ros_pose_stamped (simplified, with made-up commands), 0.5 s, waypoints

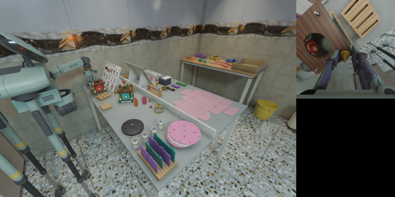R 518 422 149, 0 0 -100, -55 -83 0, 33. Base. Camera 265 -942 663, 51 70 -51, 79 -61 -4
pose: {position: {x: 0.5181, y: 0.4219, z: 0.1494}, orientation: {x: -0.958, y: 0.288, z: -0.001, w: 0.001}}
gripper: {position: 0.0335}
base: {forward: 0.0000, left: 0.0000, turn_left: 0.000}

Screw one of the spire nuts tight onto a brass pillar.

pose: {position: {x: 0.5190, y: 0.4224, z: 0.1497}, orientation: {x: -0.962, y: -0.272, z: -0.001, w: 0.002}}
base: {forward: 0.0000, left: -0.0001, turn_left: 0.000}
